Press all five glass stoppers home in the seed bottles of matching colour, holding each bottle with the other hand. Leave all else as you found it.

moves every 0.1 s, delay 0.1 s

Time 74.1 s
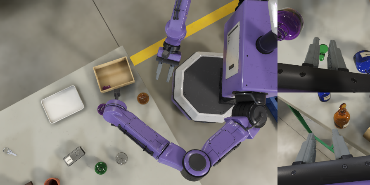C583 R519793303480557421403500525037e552716414 L471811262499600493598500480021e541739221

L500519499500502500500
L500509500
hold
hold
R486490487 L500500500500500500510
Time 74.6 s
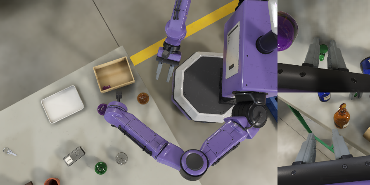C583 R519793303480557421403500525037e552716414 L471818262499600493597500476021e541743221

R471480474 L500499500500500500512
R460478463 L500492500
R457484460 L500483498
R456491460 L498471494503496502500
R455496460 L496462489507492505500
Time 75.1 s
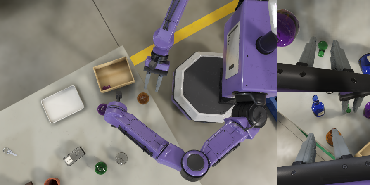C583 R502786288481558421403501524037e551710392 L471813261498600494597501477033e542741220

R455499460 L493456481512487507500
R455502459 L491455473516483509507
R458509461 L488460465519481509500
R461517465 L486468460520480508511
R466529470e482547467 L484480454521480507500
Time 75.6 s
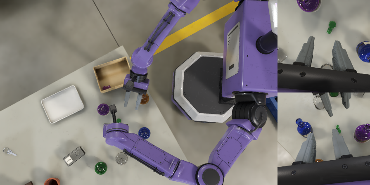C583 R484788272481558421403501524037e547717372 L468795250485598514599515502051e551740210

R471535475e481553477 L484490452520482505500
R482528484e483543491 L489497465514488503500
R491515493e488528506 L495499483506494502500
Re491515513
R500500503e492511514
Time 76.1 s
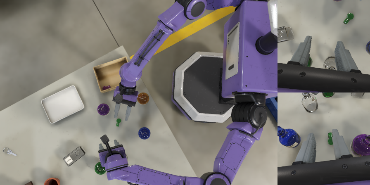C583 R475799263480558421403501524037e539737364 L463791234474591531595518526051e560746203

Re493511513
Re493512512
Re494513511
Re494513510
Re494515510
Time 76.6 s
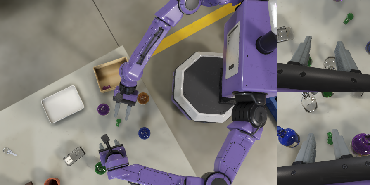C583 R475798263480557421403500525037e537741369 L463791235474592531595518526051e560746203

R497506498e495521504 L498499493503498500512
R489524491e498537488 L492499474511492501500
R485535486e503543475 L486500456519486502509
R489528488 L483503445523483502500
L484509444524483502500
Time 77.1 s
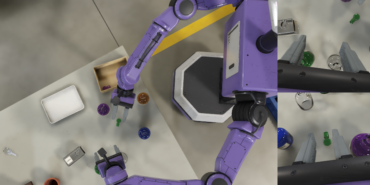C583 R471807260480558421403501524037e535754367 L459791225469586541591515539072e560747202

R499501500 L485515449524484501500
L488517458521487501500
L492513475513492501500
L496506489
L499501499501499500500
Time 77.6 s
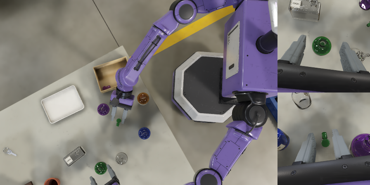C583 R471808259480557421403500525037e536757364 L454797205458570558581500559072e555754205

hold
hold
hold
R499506497500499500500 L498511503
R499511495 L497521506
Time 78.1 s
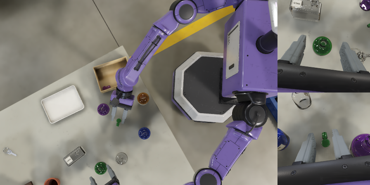C583 R471808259480557421403500525037e536757364 L454797205458570558581500559072e555754205

R500514495 L495531510
R499513496 L494533509
R500512498 L495530508
R500510499 L496524506
L498515504
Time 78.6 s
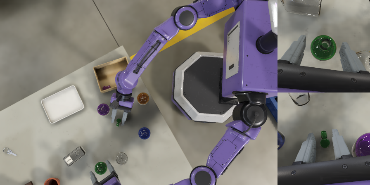C583 R470814257481557420403500524037e538763360 L452810209458570558581500559072e552759207

hold
R500500500
hold
R500500500500499500464 L500499500500500500460
L500499500500500500460
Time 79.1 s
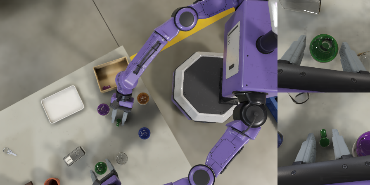C583 R470815257481557420403500524037e538764359 L451813210458570558581500559070e552760208

R500500500500500500500 L500499500500500500460
L500499500500500500490
R501500501 L500499500500500500490
L500500501500500500490
hold
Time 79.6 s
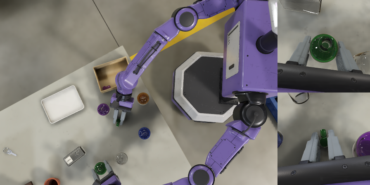C583 R470815257481557420403500524021e538764359 L451813209458570558581500559054e551760208

hold
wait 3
R500487501501499501500
R500475501501497504500
R501471503504493512500
R504477505507487520500
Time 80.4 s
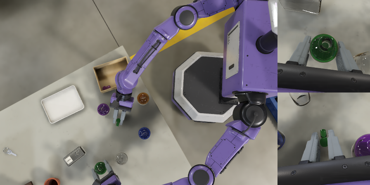C583 R470811258481558421403498522021e537761361 L451813210458570558581500559054e551760208

R505483507510483527500
R505486508511481530500
R506487508512480530500
R506486508512479530500e497486513 L500497500
R506486508513478530500e499485512 L501488501
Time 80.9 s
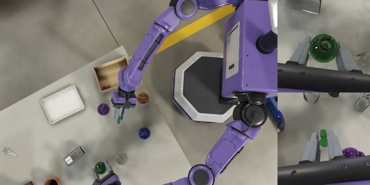C583 R472803260477560424409458495021e536750367 L451813210458570558581500559054e551760208

R505486507513478530500e500486510 L503475505500502500500
R505487508513478529500 L508462515500505500500
R506487508513479529500 L514454525500509500500
R506486508514478528500 L518455535499511499500
R506486508514478528500 L521461540499512499500
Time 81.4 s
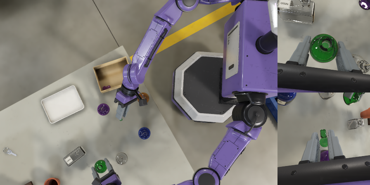C583 R475797264473563428447427457021e535743372 L453801214461570560584500555054e555756205

R506487507515478528500 L523472546500512499500
R505487508515478528500 L525483550500512500500
R505487508516477527500e501491509 L527492555500512500500
R505487508516477527500 L529497556500512500500
R506487508516477526500 L529501558501512499500
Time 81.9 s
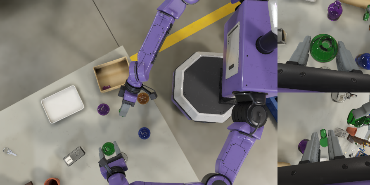C583 R477791267468567433502429429021e537736375 L464790235472571565592501539054e563752201

R506487508516477526500 L528504557501512499500
R506487508517476525500 L527513553501512500500
R505487508517476525500 L525522548502512500500
R505486508517476525500 L523534544502512500500
R505488507517476524500e502494508 L520539539502511500500
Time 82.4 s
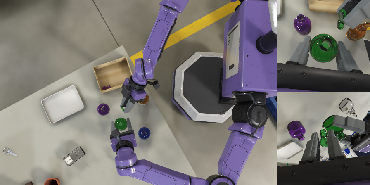C583 R480785271464569437554461426021e538732379 L476793260485571569598500521054e565752199

R505492507516479521500e500498506 L514529525501507500500
R504498506513483517500 L507514512
R503508503508489511500 L502503502500501500500
R501515501504494506500
R501514500
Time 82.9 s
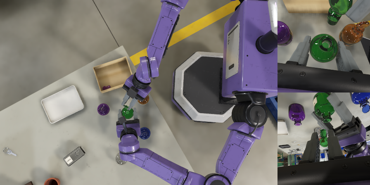C583 R482782274461571442582498442021e538730381 L481804270492570571599500511054e563754200

hold
hold
hold
hold
hold
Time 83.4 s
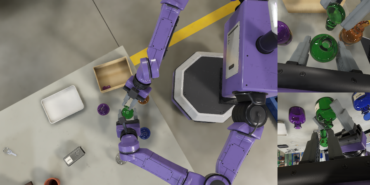C583 R482786274461571442583500444021e538731381 L481804270493570571599500511054e563754200

R500501496
R501502491
R502504488
R502504488499500500500
R501506492
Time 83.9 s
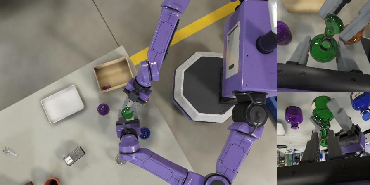C583 R482787271461571442583500444021e538732379 L481804270493570571599500511054e563754200

R501507496
R500508499
R500509500
R500509500
R500510500
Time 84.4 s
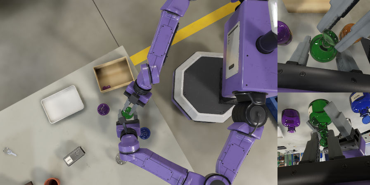C583 R482791269461571441583499444021e537733376 L481804270493570571599500511054e563754200

R500510500
R500510501e498505499
R500511501e498506499
R500513501e498506498
R501512501e499504497
